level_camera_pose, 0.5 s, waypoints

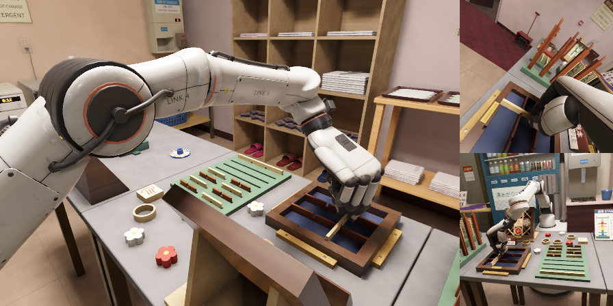R 254 365 497, 3 100 -2, 64 -3 -76, 0, tips 22 55 176, 24 77 179, 9 65 89, -15 61 80, -31 60 72. Base. Camera 416, -1 40 92, 100 2 0
R563591374503600498564497424000t500500500i500500500m500500500r500500500l500500500 B500500500

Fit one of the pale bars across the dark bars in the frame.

R563589374t502509497i502491497l501500500
